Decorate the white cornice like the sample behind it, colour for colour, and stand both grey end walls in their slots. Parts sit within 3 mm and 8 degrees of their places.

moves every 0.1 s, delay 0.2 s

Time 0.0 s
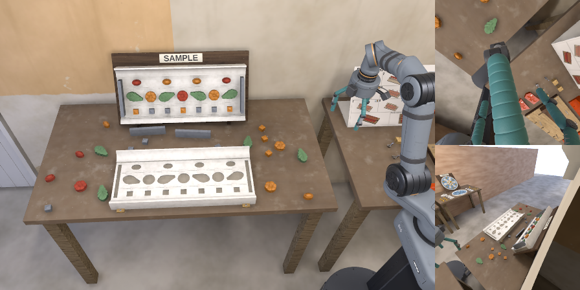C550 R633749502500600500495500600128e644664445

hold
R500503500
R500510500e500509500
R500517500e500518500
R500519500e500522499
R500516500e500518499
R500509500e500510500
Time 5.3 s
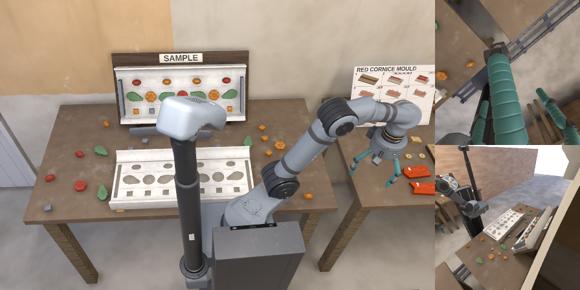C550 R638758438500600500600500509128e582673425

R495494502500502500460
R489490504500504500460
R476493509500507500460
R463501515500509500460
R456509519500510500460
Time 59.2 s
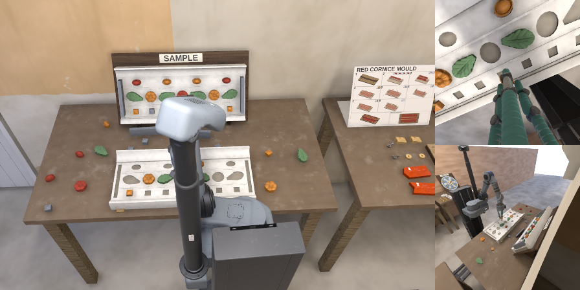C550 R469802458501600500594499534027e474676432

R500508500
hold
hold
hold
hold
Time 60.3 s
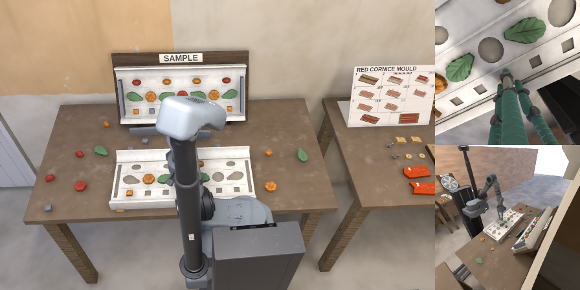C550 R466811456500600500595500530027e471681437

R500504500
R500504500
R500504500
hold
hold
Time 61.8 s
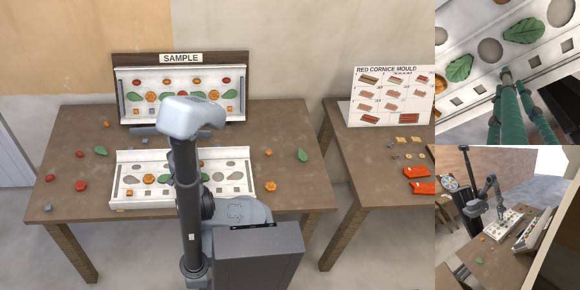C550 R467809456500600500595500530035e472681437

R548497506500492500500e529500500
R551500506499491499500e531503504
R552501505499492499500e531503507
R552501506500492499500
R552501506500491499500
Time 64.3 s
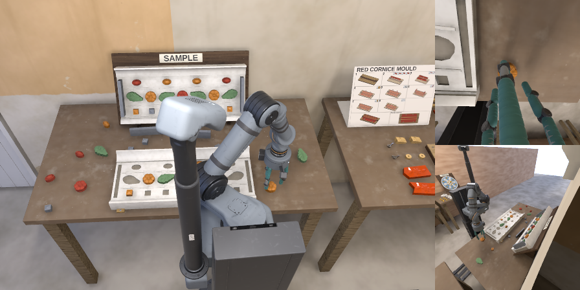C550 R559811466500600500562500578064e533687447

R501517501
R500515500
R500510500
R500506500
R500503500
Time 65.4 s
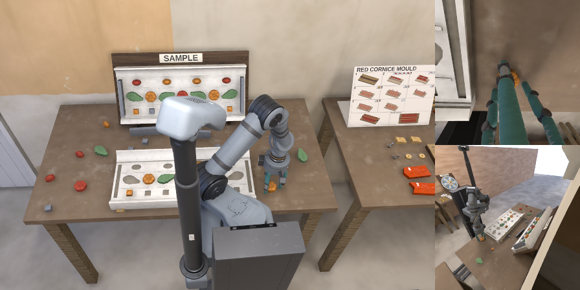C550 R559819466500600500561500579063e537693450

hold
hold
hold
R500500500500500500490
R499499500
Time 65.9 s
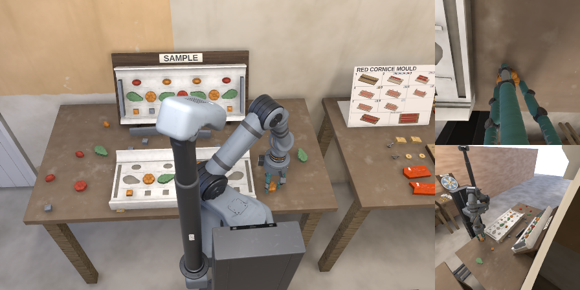C550 R559819466500600500561500579050e537693450

R499493500500501500500
R498484500
R489475501500501500500
R478471503500501500500
R464474505499501500500
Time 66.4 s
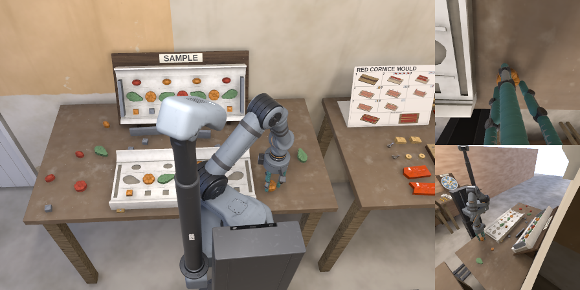C550 R559816467500600500562500579050e535691449

R454481507499502500500
R449489508e461492493
R448494508500501501500
R448497508
R448499509500501501500
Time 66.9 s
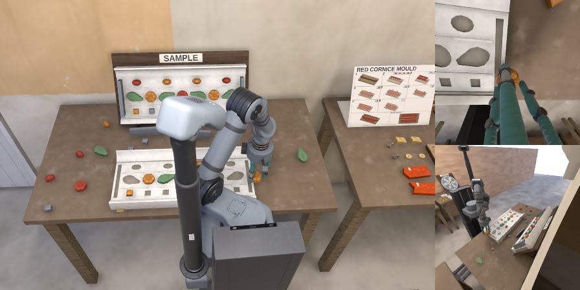C550 R539804470501600499564500577050e517681445

R449500509500502501500
R450501507
R458506506501501500500
R469510505501501500500
R483513503500501501500
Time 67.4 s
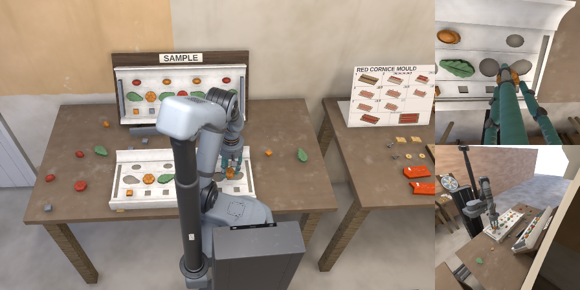C550 R511804474501600499566500575050e499680444

R495513501500501501500
R500508501
hold
R500500500
hold
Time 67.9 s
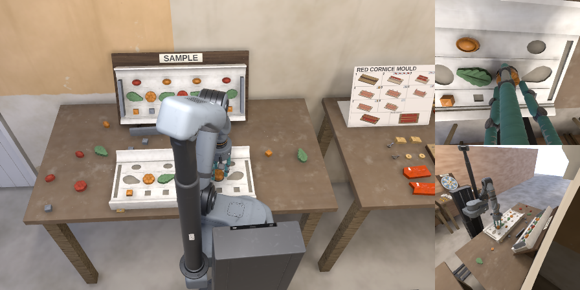C550 R502810476500600499567500574050e495684448

hold
R501502500
R501504500500501500500
R501505500
R500505500
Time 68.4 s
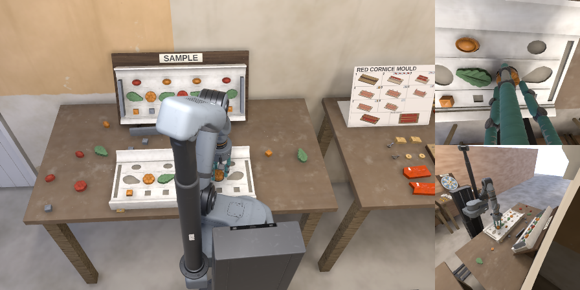C550 R503810475500600500567500574050e495684448

R500504500
R500504500
R500504500
R500504500
hold
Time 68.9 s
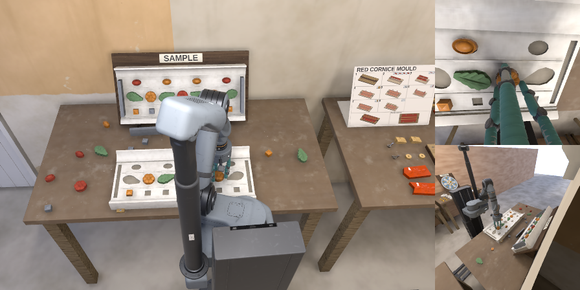C550 R503813476500600500568500574050e496686450

hold
R500501500500500500510
R500501500500500500508
hold
R500500500
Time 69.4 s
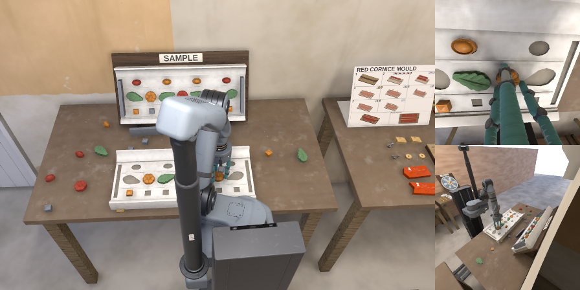C550 R503814475500600500568500574051e496687450

R500499500
R500492500
R502484501500499500500
R510478505
R520476512500498500500
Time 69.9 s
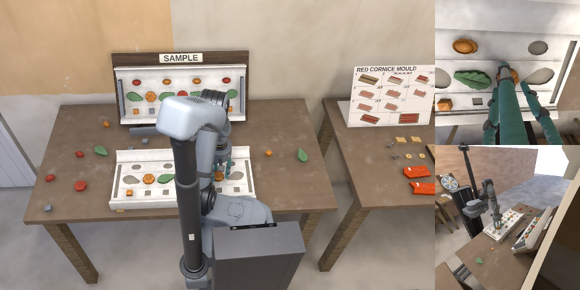C550 R503811476500600500568500574058e496686449

R532481521
R541489526499499500484
R545496528499499500500e526509519
R546499528500498500500e527512518
R545500527
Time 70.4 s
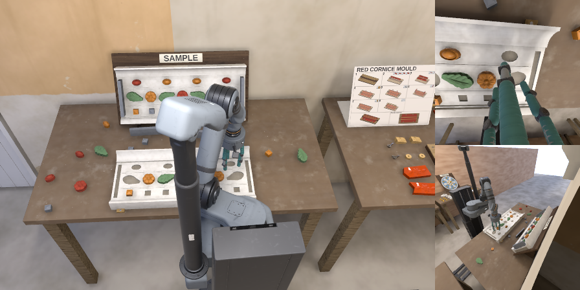C550 R518802485500600499565500576054e502681450

R545500528501498500500
R545501529
R545501528501499500500
R544502528501499500500
R542505527501498499500
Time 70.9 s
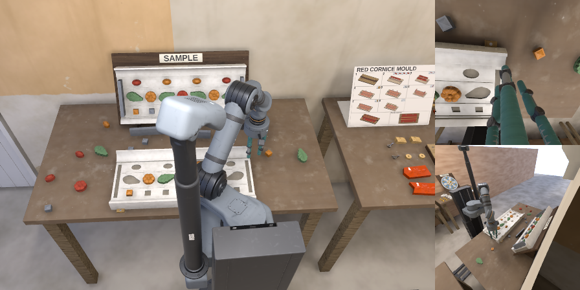C550 R543802500500600499563501578042e518688461

R536511522
R527515517501498500500
R515515510
R506513504
R500508501
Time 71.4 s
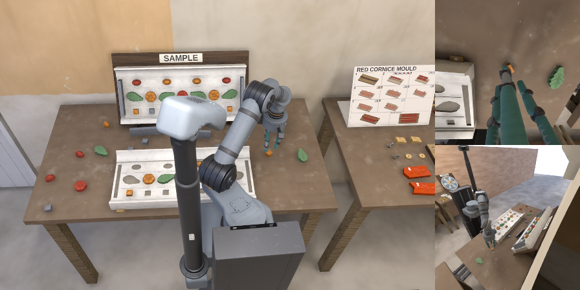C550 R562807512500600499560501580042e534697473

hold
hold
hold
R500505500
R501511500
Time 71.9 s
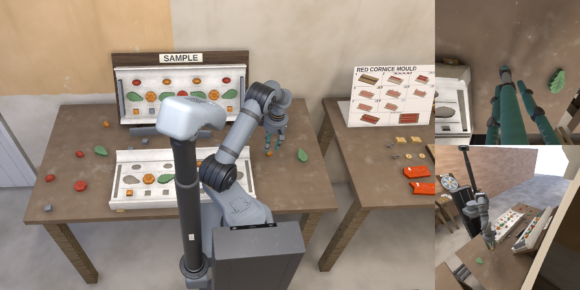C550 R562810512500600500560500580042e535700474

R501516500
R500518500
R500515500
R499511500
R500506500
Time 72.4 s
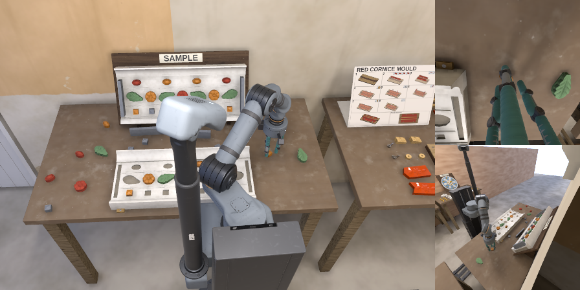C550 R563817512500600500560500580042e537704476

R500504500
hold
hold
R500499500500500499478
hold
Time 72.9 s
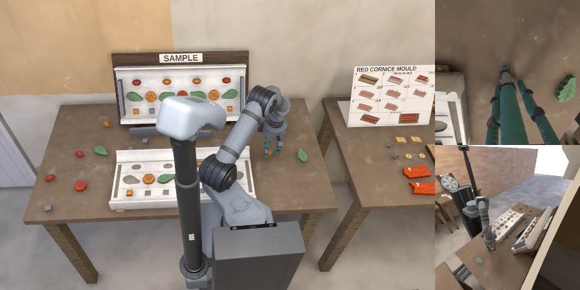C550 R563820512500600500560500580042e537706477

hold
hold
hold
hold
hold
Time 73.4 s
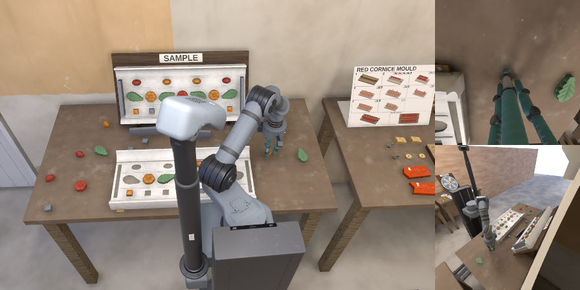C550 R563819512501600500560500580028e537706476

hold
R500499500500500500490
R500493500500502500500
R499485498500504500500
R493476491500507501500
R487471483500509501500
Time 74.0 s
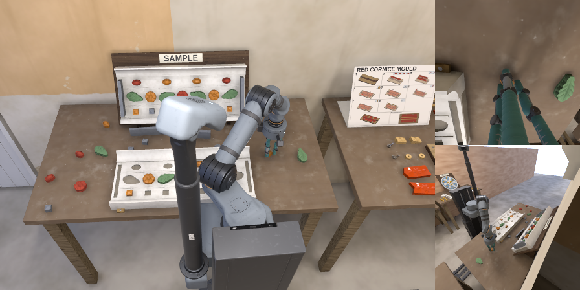C550 R563818512501600500561499579027e536705476

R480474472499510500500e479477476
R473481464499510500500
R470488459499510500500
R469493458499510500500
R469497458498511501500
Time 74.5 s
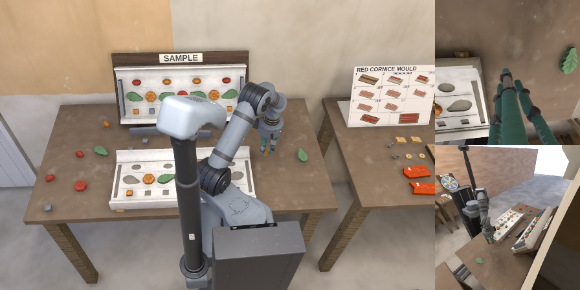C550 R554806501500600501573499568028e527693465

R469499458498510501500
R469500458499510500500
R469500458499510500500
R469500459499510500500
R471502461499510500500
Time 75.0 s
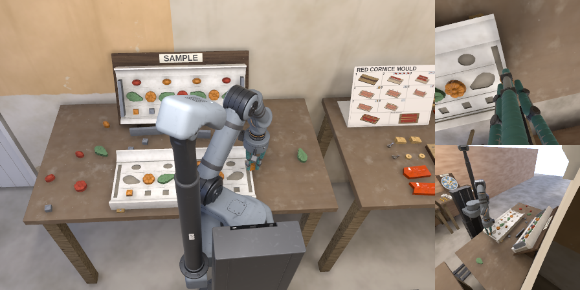C550 R537804479500600501585499553027e516683449

R476506467499510501500
R482510476499510501500
R491513487499508501500
R497513496499505500500
R500508500
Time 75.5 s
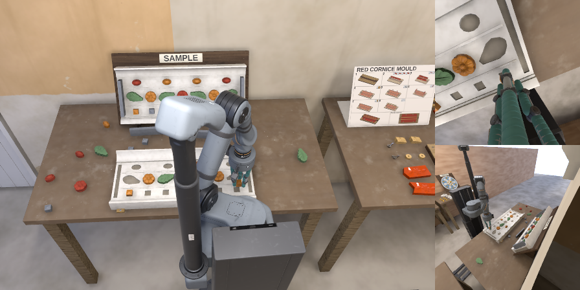C550 R523806460500600500594500535027e508679438

R500503501500501500500
hold
hold
hold
R500502501500499500500
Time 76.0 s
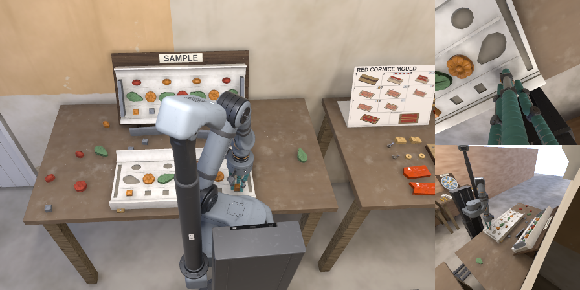C550 R522810459500600499595500530027e510681440

R500504501
R500505500
R500504500
R500504500
R500504500
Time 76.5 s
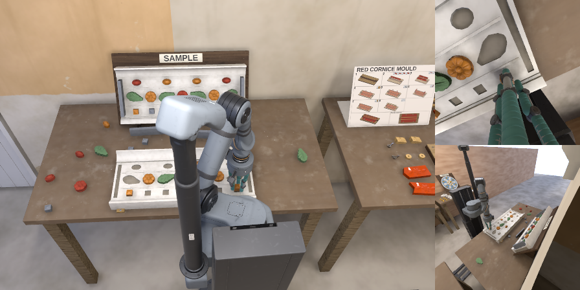C550 R522811459500600499595500531027e510682441

R500504500
R500504500
hold
hold
R500501500500500500510
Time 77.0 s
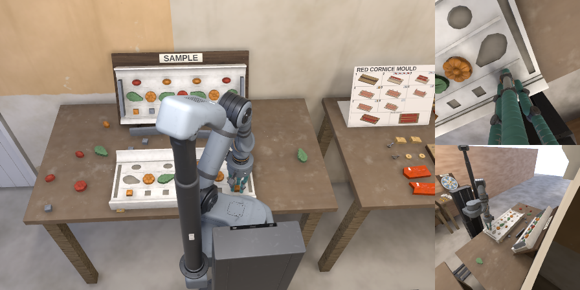C550 R522813459500600499595500531027e511684443

R500501500500500500508
R500500500
Re498501496
R500498500
R500492500
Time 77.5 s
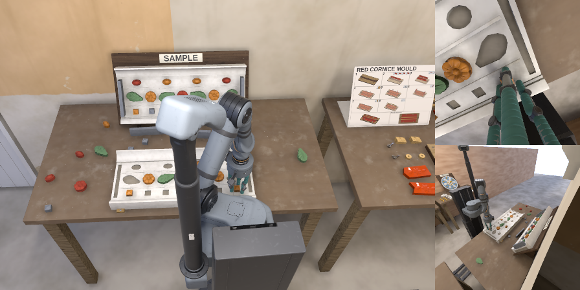C550 R522813459500600500595500531036e511684443

R502485501
R510484506500502500500
R520486512500504500528
R532492520500507500500
R540498525500510500500
